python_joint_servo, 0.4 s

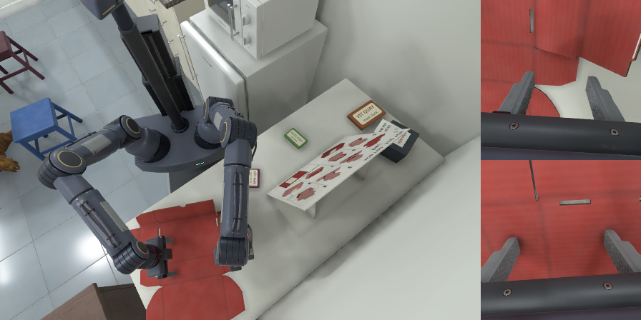R joints -5 47 16 70 -23 69 -64, 569 -76 16, 0 17 -99, -100 0 0, 99. L joints -7 50 7 48 -21 86 12, 619 148 75, 0 -7 -100, 4 100 -7, 60. Torso joints 352. Base. Camera 670 210 920, -41 3 -91, 21 97 -6
right.servo_j([-0.094, 0.823, 0.277, 1.223, -0.404, 1.196, -1.113])
right.gripper.move(0.099)
left.servo_j([-0.129, 0.877, 0.127, 0.845, -0.370, 1.495, 0.211])
left.gripper.move(0.060)
torso.move(0.352)
base.move(0.000, 0.000, 0.000)

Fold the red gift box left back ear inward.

right.servo_j([-0.083, 0.849, 0.275, 1.225, -0.400, 1.182, -1.119])
right.gripper.move(0.100)
left.servo_j([-0.097, 0.908, 0.111, 0.979, -0.379, 1.327, 0.229])
torso.move(0.351)
